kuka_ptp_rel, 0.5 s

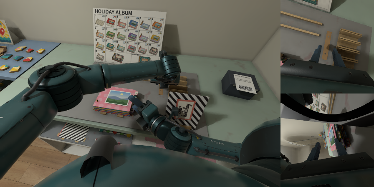R joints 5 41 -55 137 -36 -49 144, 390 -66 88, 89 41 -19, -10 -22 -97, 47. L joints 81 -19 -97 63 -126 68 69, 495 -227 60, 51 -20 -84, -38 -93 -1, 37. Torso joints 345. Base. Head -14 49. Camera 105 -19 470, 64 -16 -75, -25 -97 0

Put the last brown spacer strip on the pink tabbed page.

L: PTP_REL {A1 -4.17, A2 -3.54, A3 -1.96, A4 -10.21, A5 -0.53, A6 -5.05, A7 -3.69}
